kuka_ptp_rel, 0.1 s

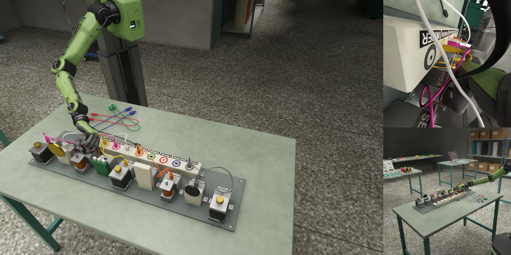R joints -3 55 73 -7 -16, 529 -636 80, 47 -80 -38, 87 50 4, 0, tips 13 36 105, 18 58 108, 7 44 65, -10 42 58. Torso joints 692. Base. Camera 1308 -828 796, -51 56 -66, 75 67 -1

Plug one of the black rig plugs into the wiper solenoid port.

PTP_REL {A1 0.07, A2 0.00, A3 0.22, A4 -0.41, A5 0.30}
GRIP(10.3)
SET_thumb({thumb_x -0.3, thumb_y -2.6, thumb_z 0.8})
SET_index({index_x -0.9, index_y 1.9, index_z 0.3})
SET_middle({middle_x 0.0, middle_y 0.0, middle_z 1.0})
SET_ring({ring_x 0.1, ring_y -0.3, ring_z 3.6})
